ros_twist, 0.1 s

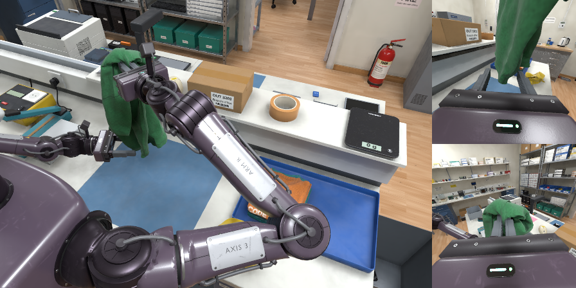R 460 24 589, 50 86 -9, 87 -50 0, 5. L 496 112 239, 43 -90 -7, -90 -43 0, 59. Base. Camera -42 -437 975, 64 28 -72, 40 -92 -1

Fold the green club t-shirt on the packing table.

right_twist: {linear: {x: 0.000, y: 0.000, z: 0.000}, angular: {x: 0.00, y: 0.00, z: 0.00}}
right_gripper: {position: 0.004}
left_twist: {linear: {x: 0.002, y: -0.003, z: -0.004}, angular: {x: 0.00, y: 0.00, z: 0.00}}
left_gripper: {position: 0.059}
cmd_vel: {linear: {x: 0.000, y: 0.000}, angular: {z: 0.00}}
